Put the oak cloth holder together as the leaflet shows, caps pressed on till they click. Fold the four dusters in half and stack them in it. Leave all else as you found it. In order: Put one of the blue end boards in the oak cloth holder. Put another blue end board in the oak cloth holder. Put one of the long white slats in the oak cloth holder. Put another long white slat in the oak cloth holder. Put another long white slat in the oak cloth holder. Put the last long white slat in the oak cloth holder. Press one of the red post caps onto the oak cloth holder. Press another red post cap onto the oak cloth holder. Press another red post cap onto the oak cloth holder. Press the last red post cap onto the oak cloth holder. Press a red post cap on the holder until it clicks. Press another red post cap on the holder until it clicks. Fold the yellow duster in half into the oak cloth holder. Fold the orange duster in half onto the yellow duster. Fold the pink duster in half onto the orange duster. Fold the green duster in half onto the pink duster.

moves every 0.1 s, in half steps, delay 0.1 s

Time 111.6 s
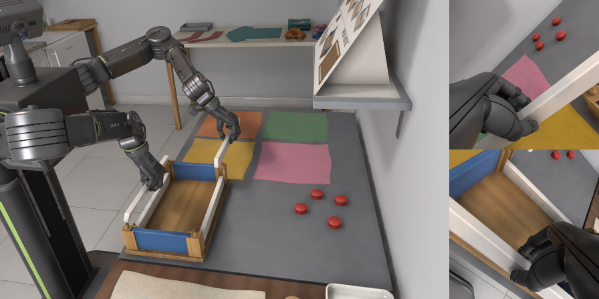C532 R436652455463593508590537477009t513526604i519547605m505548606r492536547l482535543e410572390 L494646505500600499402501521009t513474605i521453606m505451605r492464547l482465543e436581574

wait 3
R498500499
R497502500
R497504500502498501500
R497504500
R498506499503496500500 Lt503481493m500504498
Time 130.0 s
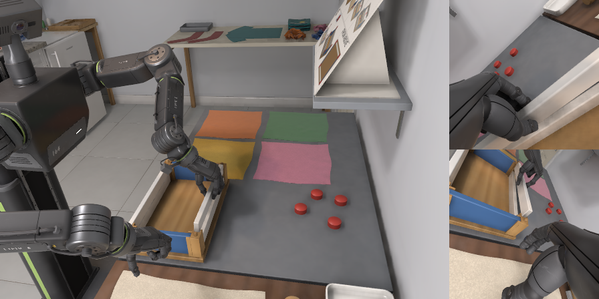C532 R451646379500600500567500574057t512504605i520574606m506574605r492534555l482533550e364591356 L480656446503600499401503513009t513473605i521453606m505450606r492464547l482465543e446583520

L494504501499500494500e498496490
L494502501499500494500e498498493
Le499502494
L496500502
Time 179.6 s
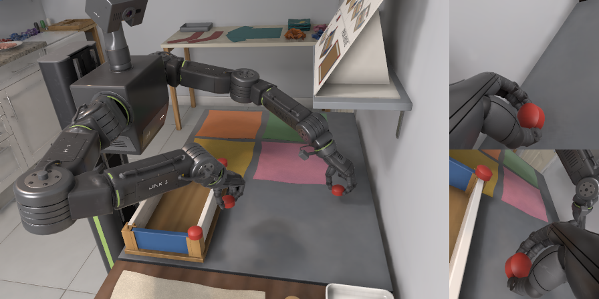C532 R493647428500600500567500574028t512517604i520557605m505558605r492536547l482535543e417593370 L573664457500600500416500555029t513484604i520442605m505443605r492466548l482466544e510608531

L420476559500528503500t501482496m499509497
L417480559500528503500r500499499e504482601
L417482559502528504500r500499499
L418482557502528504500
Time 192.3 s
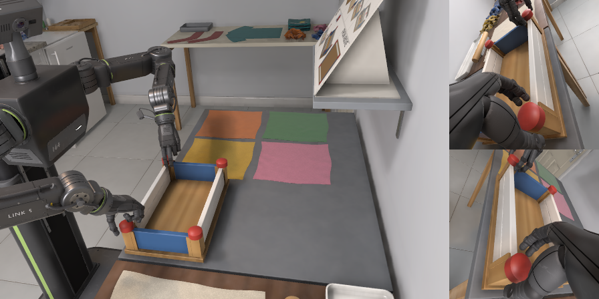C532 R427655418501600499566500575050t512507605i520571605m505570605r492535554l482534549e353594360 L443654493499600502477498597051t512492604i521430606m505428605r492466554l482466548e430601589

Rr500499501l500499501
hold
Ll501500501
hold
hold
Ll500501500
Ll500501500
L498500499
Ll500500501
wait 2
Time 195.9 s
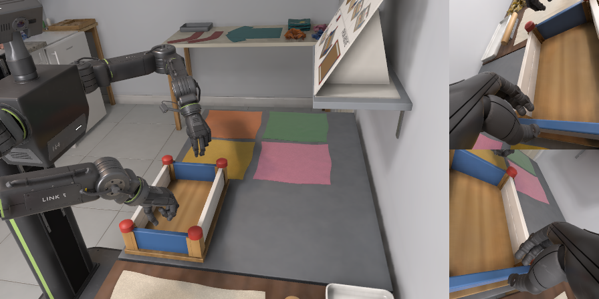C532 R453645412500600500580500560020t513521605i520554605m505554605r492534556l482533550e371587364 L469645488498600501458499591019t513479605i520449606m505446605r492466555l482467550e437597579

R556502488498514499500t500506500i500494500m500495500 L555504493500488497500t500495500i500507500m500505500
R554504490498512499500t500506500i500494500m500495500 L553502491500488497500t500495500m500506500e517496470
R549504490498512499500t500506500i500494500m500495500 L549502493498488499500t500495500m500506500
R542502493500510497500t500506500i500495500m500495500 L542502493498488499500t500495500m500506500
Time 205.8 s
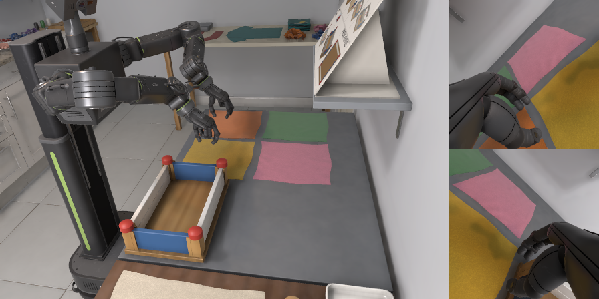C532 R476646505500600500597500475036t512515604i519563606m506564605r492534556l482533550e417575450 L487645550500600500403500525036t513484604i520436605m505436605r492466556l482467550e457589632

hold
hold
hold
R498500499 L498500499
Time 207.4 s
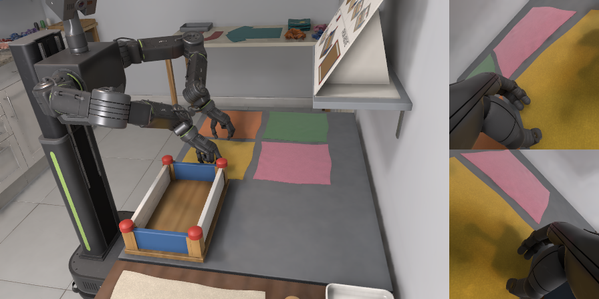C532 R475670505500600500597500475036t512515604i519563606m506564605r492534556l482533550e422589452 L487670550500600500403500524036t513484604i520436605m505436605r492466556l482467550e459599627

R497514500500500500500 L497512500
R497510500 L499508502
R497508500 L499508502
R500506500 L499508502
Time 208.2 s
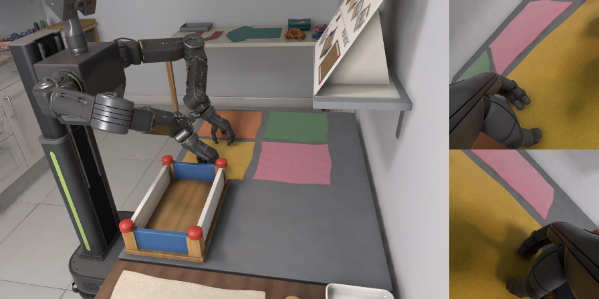C532 R476674505501600500597500476035t512515604i519563606m505563605r492534556l482533550e423592452 L487675550500600500403500524036t513484604i520436605m505436605r492466556l482467550e459602626

Lt500501501m500500501
Li501501501
Ri500501500 Lm501500501
Rt500503500i500498500m500498500 Lt500498500i500502500m501502500
R497504500500500497500t500505500i500496500m500495500 L497504500500500497500t500495500i500507500m500505500
R497504500498500496500 L497504500499500494500t500494500m500505500
Ri500497500 Li500507500m500505500
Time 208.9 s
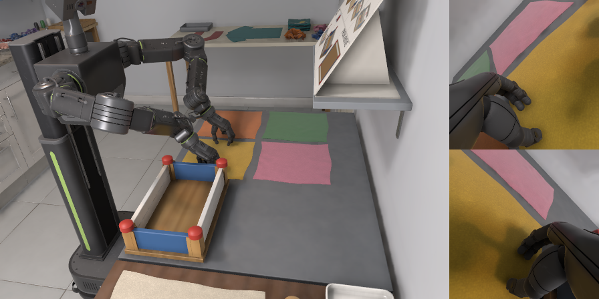C532 R476675505501600500597499476035t512515604i520562605m505563605r492534556l482533550e423592452 L487675550501600500403501524034t512484605i520438606m505438605r492466556l482467550e459602626

R500504500500500497500t500505500i500497501m500495500 Lt500494500i500507500m500505500
Ri500497500m500495500 Lt500493500i500507500m500505500
Ri500496500 Lt500497500i500507500m500505500
Rt500506500i500495500m500495500 Lt500498499i500507499m500505500
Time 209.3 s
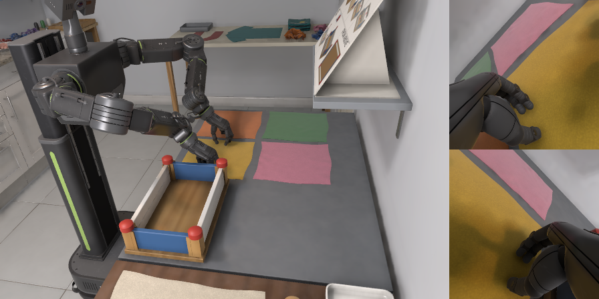C532 R475674505503600500597497476028t512517605i520558605m505556605r492534556l482533550e423593452 L486674550502600499403502524024t512482605i520447606m505444605r492466556l482467550e459602626

Rm500495500 Li500507499m500505500
Rt501502500i500496500m500495500 Li500507500m500505500
Ri500495500m500495500 Li500505500m500505500
Ri500495500m500495500 Li500506499m500506500
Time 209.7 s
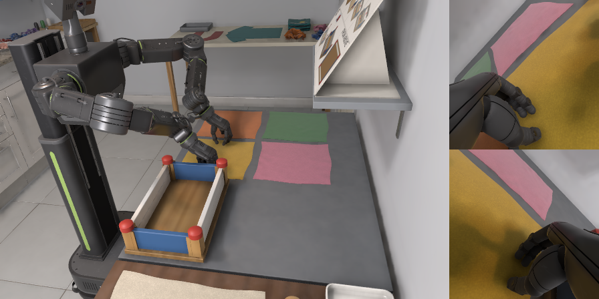C532 R475674506502600500597498476022t512517605i520553605m505550605r492534556l482533550e423593452 L486674550502600499403502524018t512483605i520455606m505450606r492466556l482467550e459602626

Ri500495500m500495500 Li500506498m500506500
Ri500495500m500495500 Li500503499m500506500
Ri500495500m500495500 Lt501493499m500503498
Ri500495500m500495500 Lt501489498i498503498m499505497r500500498l500500499
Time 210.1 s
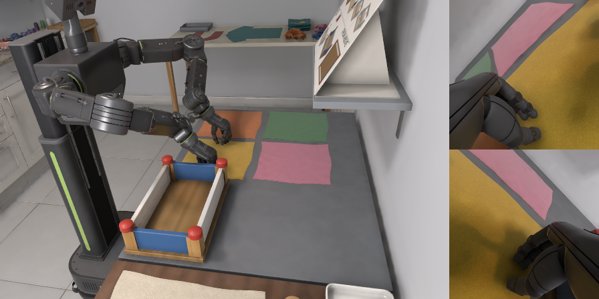C532 R475674505502600500597498476017t512516605i520547605m505545605r492534556l482533550e423593452 L487674550503600499403503524012t512482605i520462604m506454606r492466556l482467550e459602626

Ri500494500m500495500 Lt501486498i498505498m499507497l501500498
Ri500494499 Lt501488498r500500497
Rt500506499i499496499m500498499 Lm500503499l501500498
Rt501512499i498497499m499495498r500500499l500500499 Lt501491497m500502499r500500498l500500498
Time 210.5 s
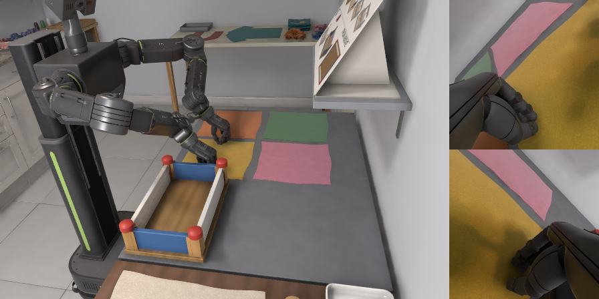C532 R476674505503600500597497476013t512516605i521541605m506541606r492534556l482533550e423593452 L486675550503600500403503524000t512475604i519465603m505461603r492466554l482467549e459602626

Rt501519496i498496498m499492496r500500497l500500498 Lt500502501i501497501m501501502r500500503l500500502
R498502499t503529491i497491495m498488493 L500500500t501493499i499500500m500500501r500500502l500500502
Rt505539483i495486492m497486490l501500498 L500498500t502481494i497506497m499505497r499500500l500500501
R500498500t504530485r500500498l501501498 L500498500t504468485i495512493m498512491l500500498
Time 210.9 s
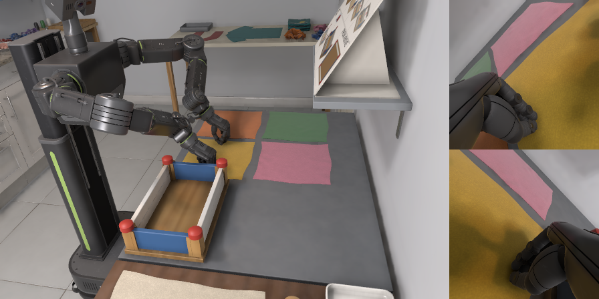C532 R475675505503600500597497476000t513528603i519536603m505534603r492534553l482533549e423593452 L486675550503600500403503524000t512473604i519465603m505462604r492466554l482467549e459602626

Rt499498503i500502501m501506504r500500502l500500502 Lt505467483i494513492m499513491r500500498
Rt500496504r500500503 Lr500500498l501500498
Rt500497503 Lr500500498l501500498
Rt499501502 Lt505472483i494513492m498513492r500500498
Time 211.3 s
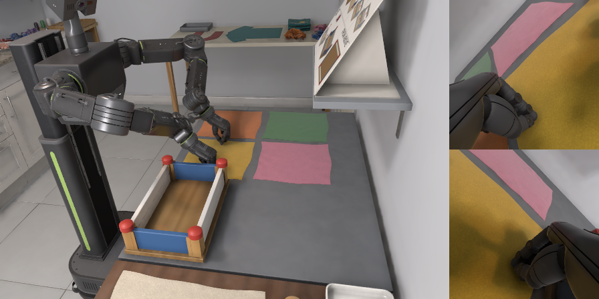C532 R475675505503600500597497476000t514535603i521540605m504531601r492534554l482533549e423593452 L487675550503600500403503524000t512465603i519464603m504464602r492466552l482467547e459602626

Rt499502501 Lr500500498l500500498
Rt499502501 Li496510494m499510492r500500498l500500498
R498498499t499504500i499499500 L497498500t504476487i497508495m499507494r500500498
R500496500t499507499i498497499m500501501 L497496500t502484492i498504497m499503497r500499498l500499498
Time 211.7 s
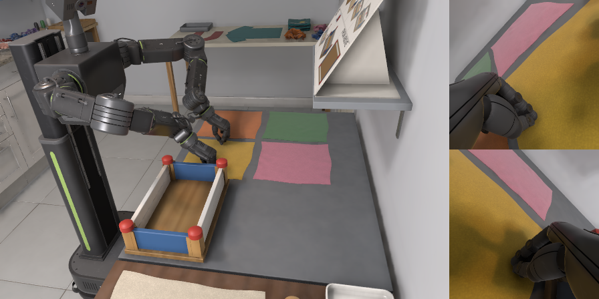C532 R475674505503600500597497476000t514536604i521541605m505534603r492534556l482533550e423593452 L487675550503600499403503524000t512466603i519464603m505465603r492466550l482467545e459602626

R499492502t501517492i496490496m499495497r500500498l500500498 L500492500t501493497i500501499m499499500r500499498
R499490502t503529483i493482492m498489492l501500498 L500488500t499502500i502498501m499495502r500499498l500499498
R497488500t504535478i492479489m497486490r500500497 L497488500t499503500r500499499l500499499
R497488500t504532480m498489492l501501498 L497488500r500499501l500499501
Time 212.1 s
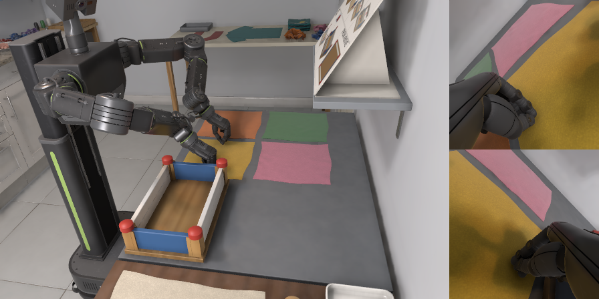C532 R476673505503600500597497476000t514542603i521542606m504533602r492534554l482533549e423592452 L487673550503600499403503524000t513465602i520459605m504462603r492466547l482466543e459602627

R497488500t500493502i499502501m501510504r500500498l500500498 L497488500r500499502l500500502
R497490500i501503501m501511504r500501499l500501499 L499490502t501491497i498505498m500504498r500500503l500501503
R498492499t500492502m500511503r500500501l500500501 L499492502t503478490i496512494m499511494
R498492499t499495501m500509503r500500502l500500502 L499494502t504471483i495515491m499514490r499500500l501500500
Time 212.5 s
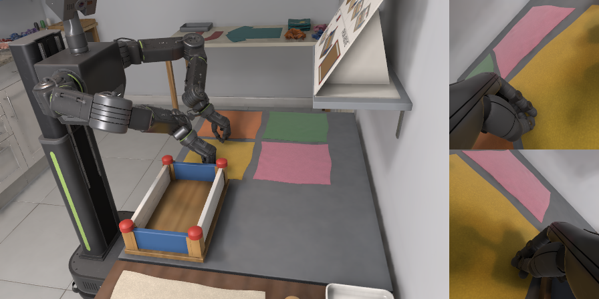C532 R475672505503600500597497476000t513543603i520541605m504533601r492534552l482533547e422591451 L487672550503600499403503524000t512468602i520459605m504459604r492465548l482465544e459601627

Lt503479489i497512494m499510494r499500498l501499498
Rt499496501i500499500m500506504 Lt501488494i499508496m498505497
Rt499497501r500500499 Lt500497498i501503499m498501500r500499498l500500498
R499500502l500500499 Lt499506501i502499500m500497502r500499498l500500498
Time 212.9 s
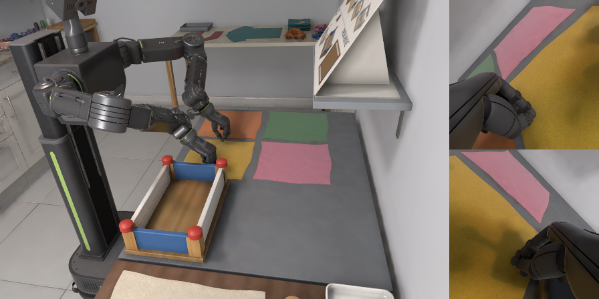C532 R475671505503600500597497476000t513543602i521542606m504535600r492534554l482533549e422591451 L487671550503600499403503524000t513463601i519459605m504462603r491465548l482465544e459600627

Rt498495501m499507504 Li501498501r500499499l500500499
Ri501500500 Lr500500501l500500501
Rr500500501l501500500 Lt499503501r500501502l500500503
Rt498496501i500499500m499506504 Lt500491496i498506497m499505497r500501503l501501503
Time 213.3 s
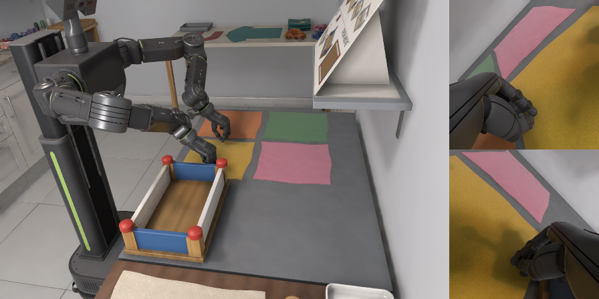C532 R476671505503600500597497476000t513543602i522542606m504535600r492534553l482533548e422591451 L487671550503600499403503524000t512467602i521458606m504460605r491464547l482465543e459600627

Rr500501500 Lt503477490i496513494m499511493
Rt498497501l500500499 Lt504472484i495515492m499514490r500499500l500500499
Rt498497500r500500498 Lt503480489i498511494m499510493r500499498
Lt501489494i501509496m499506496
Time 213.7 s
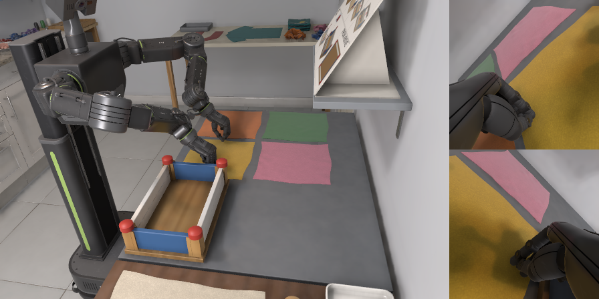C532 R475671505503600500597497476000t513543602i522541605m504535601r492534553l483533548e422591451 L487671550503600499403503524000t512463601i516459605m505461604r492465550l482466545e459600627

Lt500498498i502503499m498502499r500499498l500499498
R497496500t497497501l500501499 L498496499t499506502i503499501m498497502r500499498
R497492500r500501499 L498492499t499507502m500497502r500500499l500499499
R497488500t497497501 L497486500r500501501l501500501
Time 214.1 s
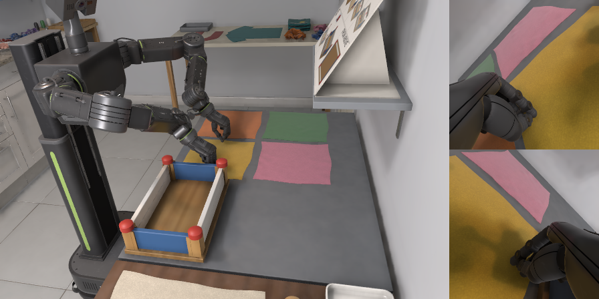C532 R475671505503600500597497476000t513543601i522541605m504535601r492534552l482533547e422591451 L487671550503600499403503524000t512464600i520459605m503461604r492464547l481465543e459600627

R499482502 L497480500t499501500i500501500m501500500r500501503l501501503
R499476502m500506503 L499474502t501486494i498508496m500507495r500501503
R499472502 L497472500t504473487i496514493m499513491r500500501
R498472499i501500500 L497472500t504473485i495513492m499514490r500500499l500500499
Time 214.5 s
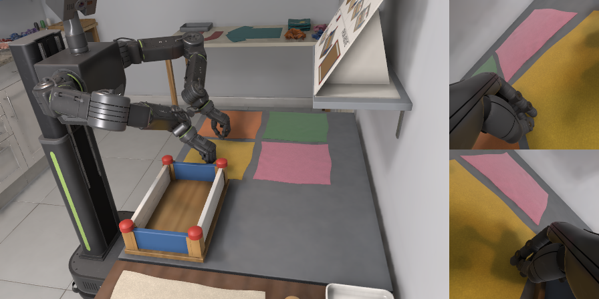C532 R475668505503600500597497476000t513543601i522541605m504535601r492535551l482534546e421589451 L487668550503600499403503524000t511467601i520460605m504460605r492465549l482466545e459599628

R498476499e497480500 L497476500t503484492i497507496m500509495r500499498
R498480499 L500478500t501493497i500503499m499505498
R497484500 L500484500t499502500i501499501m498501500r500499498l500499498
R499488502 L499488502t498507501i503498501m498498501r500499498
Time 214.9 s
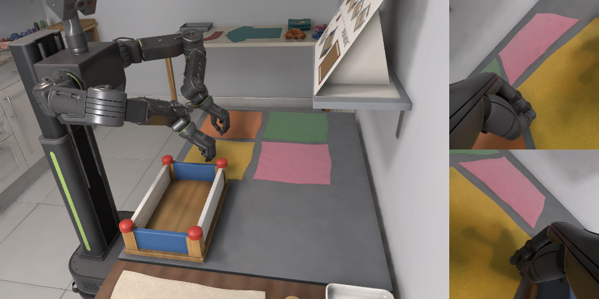C532 R475664505503600500597497476000t514543601i523542605m504536601r492535551l482534546e421586450 L487663550503600499403503524000t512463600i518461604m506460604r492464548l482466544e459596628

Rt496496500 Lm500498501r499500500l500499500
Lt499505501i501498501r500501502l500501502
Lt499501500i499500500m500501500r500501503l501501503
Lt502486495i497507497m499507496
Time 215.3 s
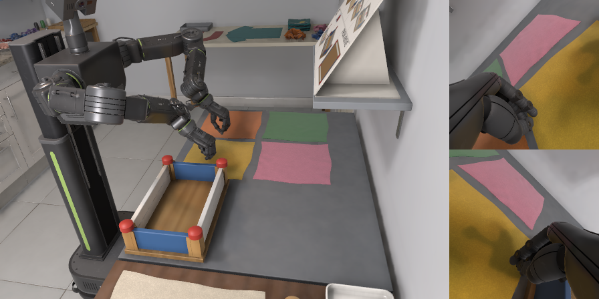C532 R476662505503600500597497476000t514542600i523542605m504535600r492535551l482534546e420585450 L487662550503600499403503524000t511468601i521459605m504459605r491464548l482465543e459596629

Rt496497501i500501500 Lt504474487i495514493m499513491
Lt504475487i496513493m500512492l500500499
Lt501488495i500501500m502506496r500501501l500500499
Lt499506503i504480505m500490503r500504514l502503506
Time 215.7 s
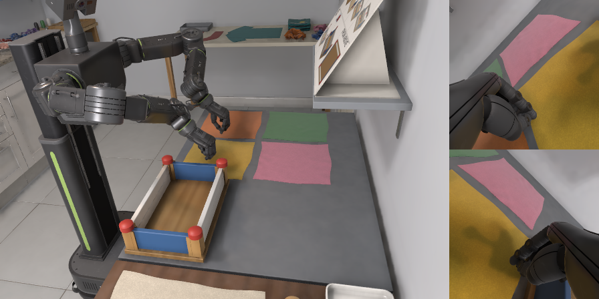C532 R476662505503600500597497476000t514542600i523542605m504535600r492535551l482534546e420585450 L487662550503600499403503524000t512461599i519462604m504461604r492465550l482466545e459596629

Lt496534505i503459503m500468506r499493540l502502526
Lt497544504i501455499m497452503r496460551l498482544
Lt499544500i497467496m497459500r498447538l492451537
Lr499454515l492445517
